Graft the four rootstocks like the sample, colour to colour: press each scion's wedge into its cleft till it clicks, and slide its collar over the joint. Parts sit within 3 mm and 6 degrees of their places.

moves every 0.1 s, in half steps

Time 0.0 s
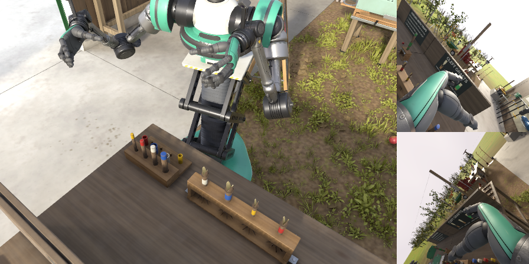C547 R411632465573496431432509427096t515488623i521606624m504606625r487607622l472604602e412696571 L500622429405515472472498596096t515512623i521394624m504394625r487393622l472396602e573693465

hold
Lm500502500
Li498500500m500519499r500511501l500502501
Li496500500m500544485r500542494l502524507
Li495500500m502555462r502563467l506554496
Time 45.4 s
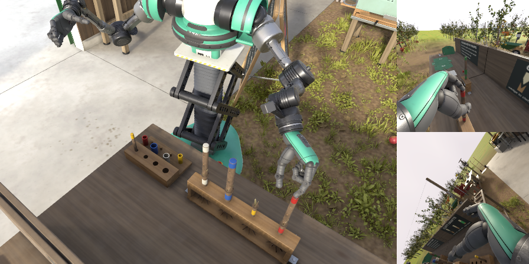C547 R393632494566496425425509434096t515488623i521606624m504606625r487607622l472604602e405695598 L555662356468578446430519569019t515477625i516428626m506457574r490460566l479461560e585666470

L499524496
L499526494i498502500
L499526494
hold
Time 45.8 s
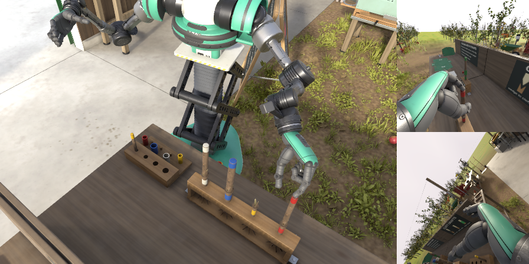C547 R393632494566496425425509434096t515488623i521606624m504606625r487607622l472604602e405695598 L554662356468577444430521568019t515477625i516428626m506457574r490460566l479461560e585666471

Li497503499
hold
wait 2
L501512496t500501500
L502498500
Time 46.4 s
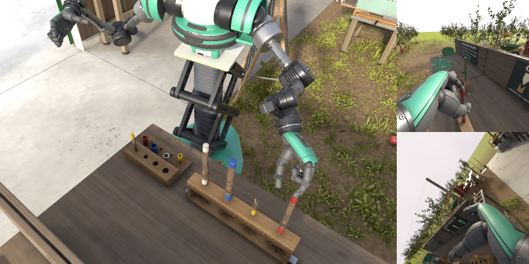C547 R393632494566496425425509434096t515488623i521606624m504606625r487607622l472604602e405695598 L554662356468577445430520568019t515477625i515429625m506457574r490460566l479461560e585666471

L504478501
L502462510
L486470535502506500500i500499500
L466498561502514500500
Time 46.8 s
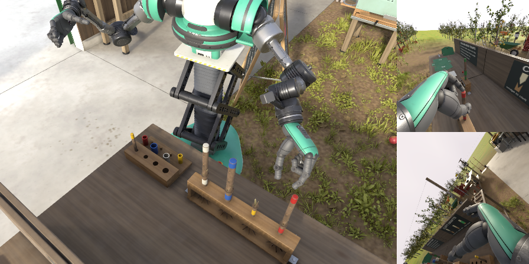C547 R393632493566496425425509434096t515488623i521606624m504606625r487607622l472604602e405695598 L553657359467578447431519570019t515478625i514430625m506457574r490460566l479461560e586665470

L452518575504520501500e553510533
L445528581506524501500
L440534584506528501500
L437534582506530501500
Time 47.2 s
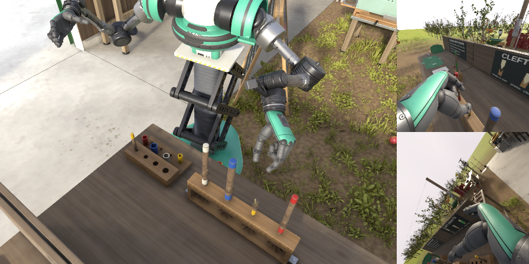C547 R393632493566496425425509434096t515488623i521606624m504606625r487607622l472604602e404696598 L540663378458579456445516582020t515478625i515429625m506457574r490460566l479461560e596667477

L435532581506532501500
L433534579506534501500
L432536575506536501500
L430534573508538501500
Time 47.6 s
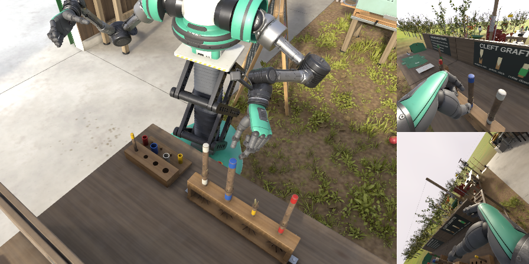C547 R393632494566496425425509434096t515488623i521606624m504606625r487607622l472604602e404696598 L526670394449581471467513593020t515478625i515429625m506457574r490460566l479461560e602667483

L427534570508538501500
L422534567507538503500e501508504
L417536561507538503500e487516496
L416534553506538501500e474526488
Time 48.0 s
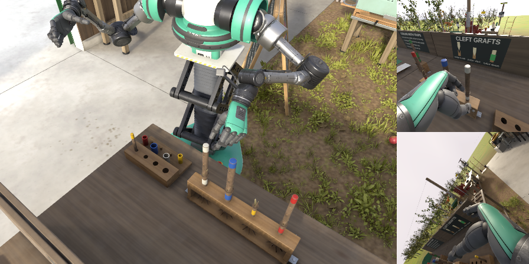C547 R393632494566496425425509434096t515488623i521606624m504606625r487607622l472604602e404696598 L509677408443581489493508599020t515478625i515429625m506457574r490460566l479461560e602670484

L408532543506538501500e456536479
L404532531506536501500
L398532522506536501500
L397532516506536501500
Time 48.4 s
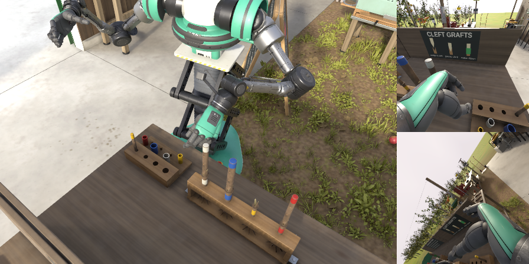C547 R393632493566496425425509434096t515488623i521606624m504606625r487607622l472604602e404696598 L488684415443582509520504598020t515478625i515429625m506457574r490460566l479461560e590678479

L398532518506536501500
L400534522507534503500
L404536529505530503500
L407538535504530501500
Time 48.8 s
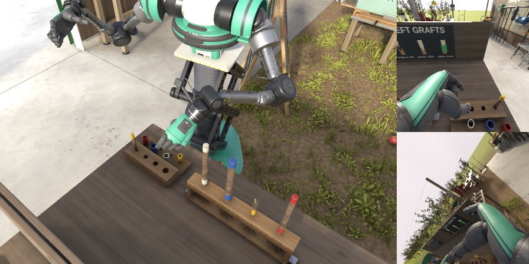C547 R393632493566496425425509434096t515488623i521606624m504606625r487607622l472604602e404696598 L467692421446580526543500590020t515478625i515429625m506457574r490460566l479461560e574683474

L410540540504528501500
L415542546504524501500
L428540543502520502500
L442534539502516500500
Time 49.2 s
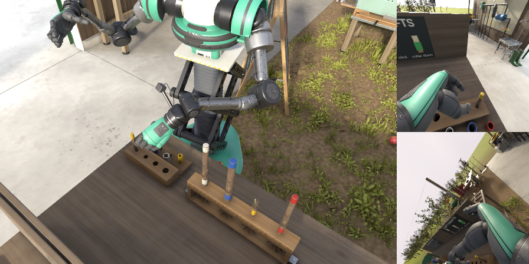C547 R393632493566496425425509434096t515488623i521606624m504606625r487607622l472604602e404696598 L451699430451579536557498582020t515478625i515429625m506457574r490460566l479461560e560687473

L459526530502512500500
L473518521500508502500
L486512511500504502500
L493506505
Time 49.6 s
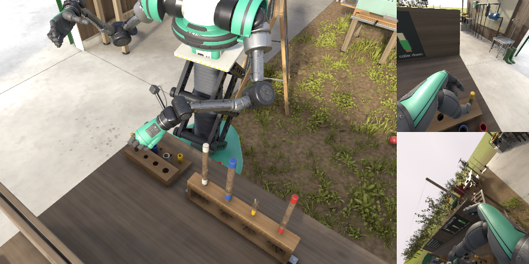C547 R393632493566496425425509434096t515488623i521606624m504606625r487607622l472604602e404696598 L445704434454579540563497578020t515478625i515429625m506457574r490460566l479461560e555688474

L496502503
hold
hold
hold
L491508508t500494500i500504500
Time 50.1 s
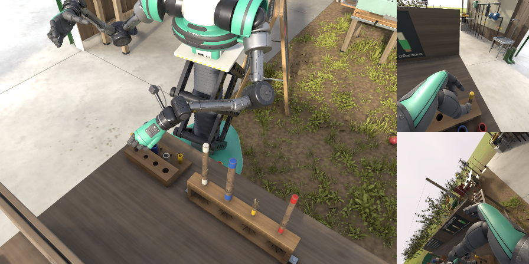C547 R393632493566496425425509434096t515488623i521606624m504606625r487607622l472604602e404696598 L444704435454579540563497578020t515478625i515429625m506457574r490460566l479461560e555688474

L482516513502500500500
L480524516t500494500i500505500
L486524511t500495500i500505500
L493522507t500495500i500505500
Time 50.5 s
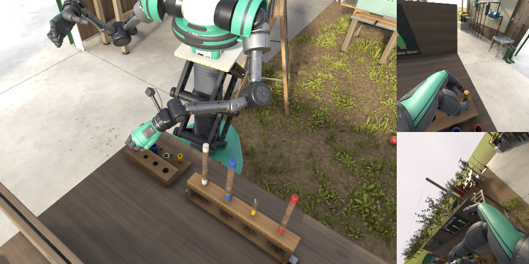C547 R393632493566496425425509434096t515488623i521606624m504606625r487607622l472604602e404696598 L441709437454579541563496578011t515471625i515434625m506457574r490460566l479461560e552690475

L499518504t500496500i500505500
L502512502t500495500i500505500
Lt500495500i501505500
Lt500495500i501505500
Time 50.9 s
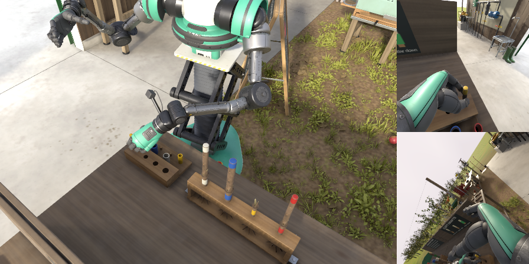C547 R393632493566496425425509434096t515488623i521606624m504606625r487607622l472604602e404696598 L441711438454579541563496578002t515465625i515439626m506457574r490460566l479461560e553691476

Lt500495500i501505500
Lt500496499i500504499
Lt501492497i501508497m500500498r500500498l500500498
Lt501488495i502512495m500500497r500500497
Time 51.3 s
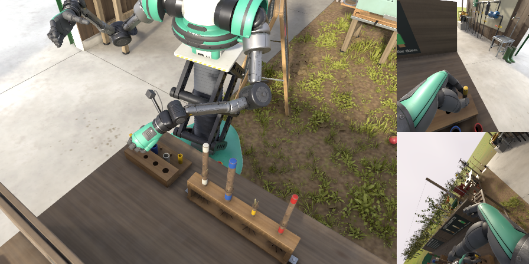C547 R393632493566496425425509434096t515488623i521606624m504606625r487607622l472604602e404696598 L441711438454579541563496578000t515464625i516441626m506457574r490460565l479460559e553691476

L500500500i502511496m500500497l501500497
L500498500t501487496i502512496m500500497r500500497
L500490500m500500497r500500497l501500498e503492493
L500480500m500500497r500500497l500500498
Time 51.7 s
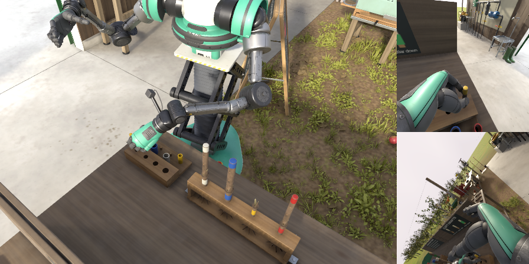C547 R393632493566496425425509434096t515488623i521606624m504606625r487607622l472604602e404696598 L441710438454579541563496578000t515463624i516441625m506456569r490460561l479460556e553691476

L500470498
L498464498m500500497r500500497l500500498
L498452498
L504446497t502488496m500500497r500499497l500499498
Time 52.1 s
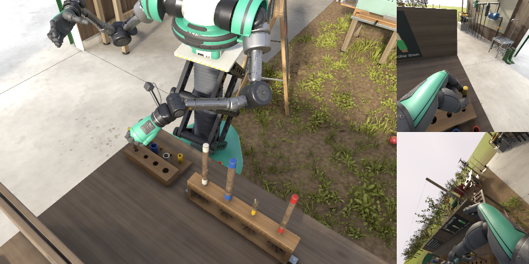C547 R393632493566496425425509434096t515488623i521606624m504606625r487607622l472604602e404696598 L440702437454578541563497578000t515463624i516441625m506456566r491460558l479460553e552688474

L528444487500492500500
L554444474500484500500m500500497l500499498
L575444464500478500500m500499498r499499499
L584446461500474498500
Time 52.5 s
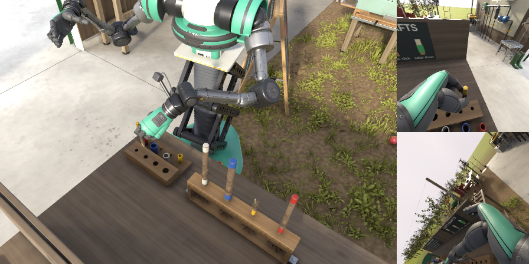C547 R393632493566496425425509434096t515488623i521606624m504606625r487607622l472604602e404696598 L452690431449579535552497585000t515463624i516441625m506456563r490459557l478459551e559685472

L588446460500470498500
L588448460498468500500r500498499l500499499
L588450460498466500500
L588450460500464498500e560472504
